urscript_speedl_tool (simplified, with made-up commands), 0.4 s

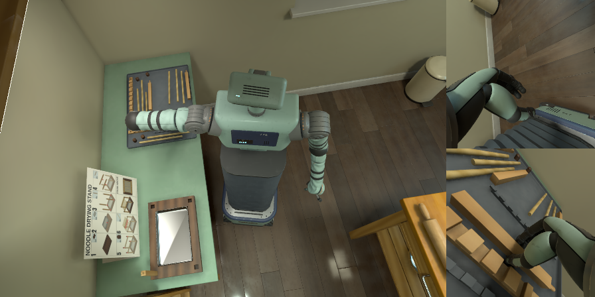R -407 1483 882, 0 100 0, -18 0 98, 16, tips 13 19 106, 17 47 105, 4 48 104. L 418 1745 512, -40 92 -1, -62 -28 -73, 30, tips 13 -18 104, 17 -61 105, 3 -60 105. Base. Camera 2300, -6 91 41, 100 6 0

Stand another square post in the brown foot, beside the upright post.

right: speedl(in_tool([-0.002, 0.002, -0.011, 0.00, 0.00, 0.00]), a=5)
right: rq_move(252)
right: set_thumb([0.000, 0.000, 0.000])
right: set_index([0.000, 0.000, 0.000])
right: set_middle([0.000, 0.000, 0.000])
left: speedl(in_tool([0.000, 0.000, 0.000, 0.00, 0.00, 0.00]), a=5)
left: rq_move(161)
left: set_thumb([0.000, 0.000, 0.000])
left: set_index([0.000, 0.000, 0.000])
left: set_middle([0.000, 0.000, 0.000])
set_base([0.000, 0.000, 0.000])
